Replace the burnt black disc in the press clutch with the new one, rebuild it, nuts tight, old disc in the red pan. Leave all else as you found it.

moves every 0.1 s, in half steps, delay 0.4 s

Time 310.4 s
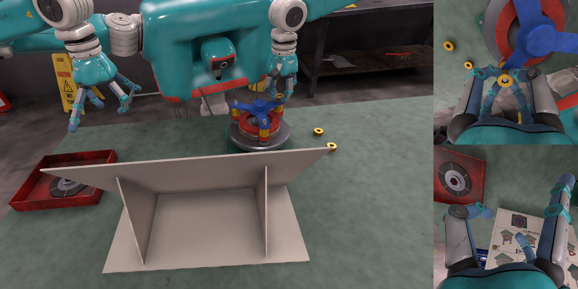C540 R432562365500600499588499452053t500467613i592500612m500533614r404500608e364522387 L537582402500600500404500471020t500516622i517500622m500482622r483500622e603515427

L503494499500612500500e501510498
L503494499500612500500
L503494499500614500500
L501494498499612502500
L501494498499608502500e504510500
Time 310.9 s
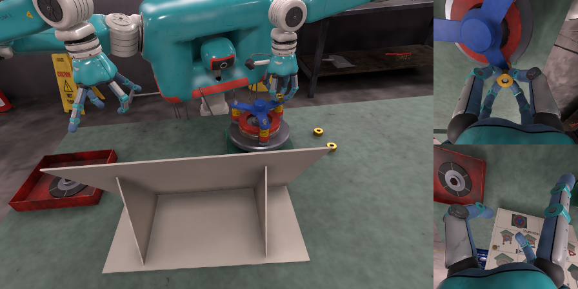C540 R432562365500600499588499452053t500467613i592500612m500533614r404500608e364523387 L537582403500600500427500569021t500515622i517500622m500482622r483500622e604520427

L499494497500584500500
L498494496500554500500t500473480i460499464r540499463
L498494496500542500500
L498494496500540500500
L498494499500540500500
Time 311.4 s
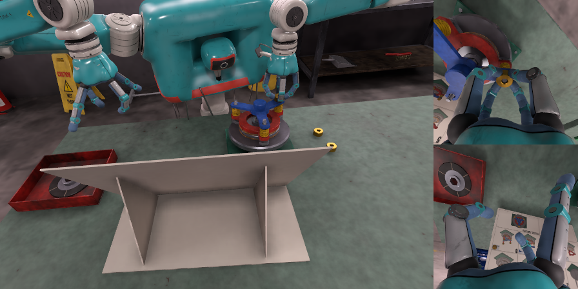C540 R432562365500600499588499452053t500467613i592500612m500533614r404500608e364522387 L538582403500600500521500598021t500514621i517500622m500480622r484500622e605523426

L498494499499540502500
L498494499500534500500
L498494499500526500500
L498494499500524500500
L498494499497524501500e499492502
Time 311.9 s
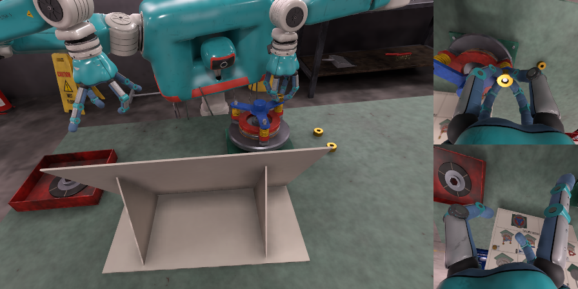C540 R432562365500600499588499452053t500467613i592500612m500533614r404500608e364522387 L538582403500600501559499581020t500515622i517500622m500482622r483500622e605525426

L499498502500492500500e498502499
Le503506499
hold
hold
hold
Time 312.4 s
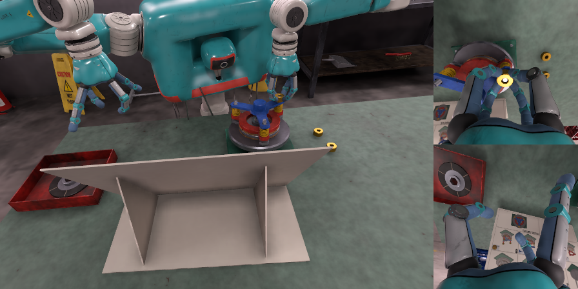C540 R432562365500600499588500452053t500467613i592500612m500533614r404500608e364522387 L538582403500600500576500565020t500515622i517500622m500482622r483500622e605525426

L497498501500528500500
L497498501500550500500
L497496501500552500500
L496496500500544500500
L496498500500528500500
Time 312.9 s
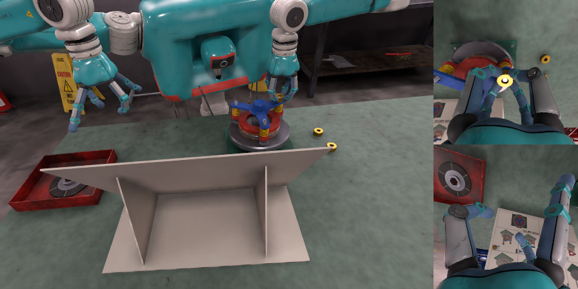C540 R432562365500600499588499452053t500467613i592500612m500533614r404500608e364522387 L538582403500600501571499571020t500515622i517500622m500482622r483500622e605526426

hold
hold
Li459499464r538499465
Lt500478486i466499475m500534475r532499476
L493496503t500492496i486499494m500514494r513499494
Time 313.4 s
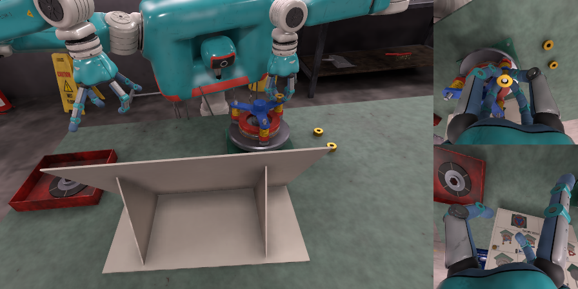C540 R432562365500600499588500452053t500467613i592500612m500533614r404500608e364522387 L538582402501600501591499542021t500515621i517500622m500481622r484500622e605527425

L493494503t500501500i500500501m500500501r499500500
Lt500502500i501500500m500499500r498500500
Lt500503499i502500499m500497499r497500499
L496492502t500503499i503500499m500496499r498500499
L498482499500498500500t500507500i507500500m500493500r493500500
L505462496500482500500t500509501m500495501r492500500
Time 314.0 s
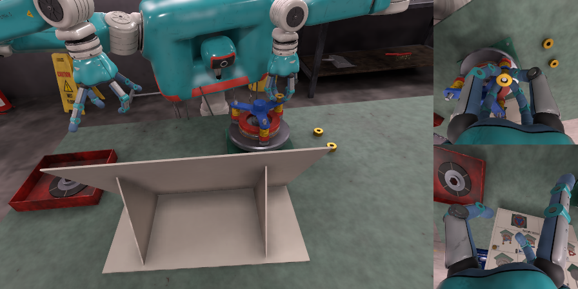C540 R432562365500600499588500452053t500467613i592500612m500533614r404500608e364522387 L538582402501600501591499540024t500517622i520500623m500480623r482500623e605527425

L513446494500458500500t500506502
L530456485500430500500t500502501r497500500e513464524
L543474475500408500500
L548488470498398499500
L546496474499396497500r500500501
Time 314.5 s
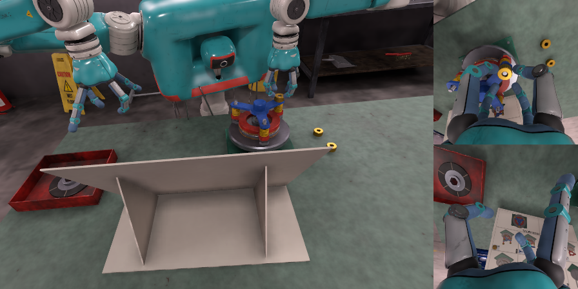C540 R432562365500600499588499452053t500467613i592500612m500533614r404500608e364522387 L538576402500600501587499549040t500526622i526500623m500473623r474500623e605525426

L542502476501396498500
L539504477500396500500e514490520
L537510480498396499500
L535514481498396499500
L532520482500396500500
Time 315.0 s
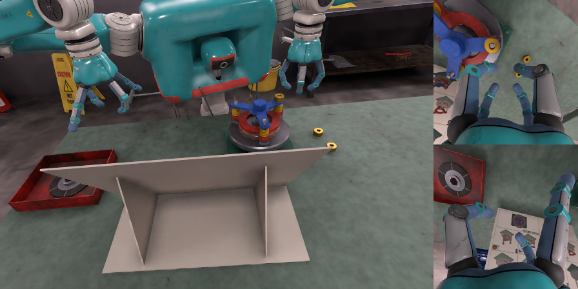C540 R432562365500600499588499452053t500467613i592500612m500533614r404500608e364522387 L550572395500600501517499599041t500527623i527500623m500473623r472500623e609519432

L528522484501396498500
L524526487499396497500e504500505
L521530489498396499500e502500504
L520532491498396499500
L520534491500396500500
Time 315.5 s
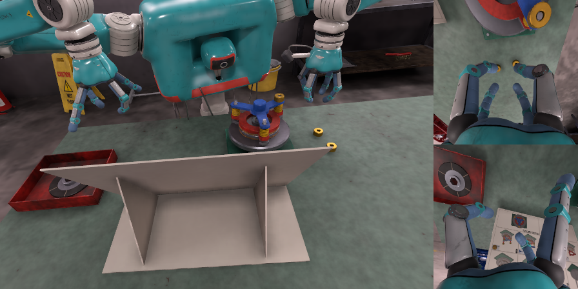C540 R432562365500600499588499452053t500467613i592500612m500533614r404500608e364522387 L559576389499600501427499569041t500527623i527500623m500473623r472500623e613518436

L518534490500396500500
L517538491501396498500
L518538490501396498500
L518540490498396499500e499512495
L521546489498396499500e500516496
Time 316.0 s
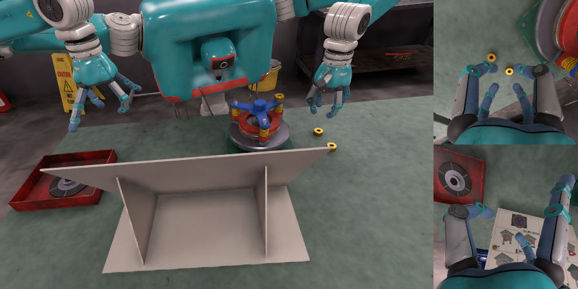C540 R432562365500600499588499452053t500467613i592500612m500533614r404500608e364522387 L565586386499600500403499477041t500527623i527500623m500473623r472500623e614520437

L521548489498398499500e502520497
L520552491500406500500e500526493
L517550491500422500500e498524492
L509530496500454500500
hold
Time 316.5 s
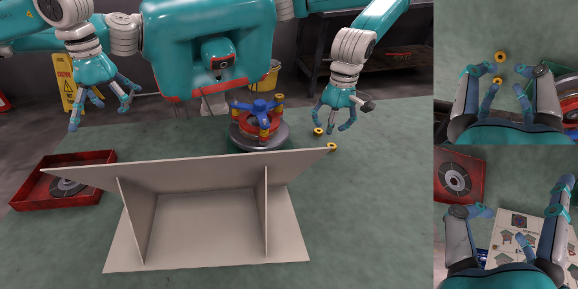C540 R432562365500600499588499452053t500467613i592500612m500533614r404500608e364522387 L570598382500600500465500406041t500527623i527500623m500473623r472500623e614524436

hold
hold
L500516500t500496500i496500500m500504500r505500500
L500532500t500495500i495500500m500505500r506500500
L499536502499500497500t500495500m500505500r506500500
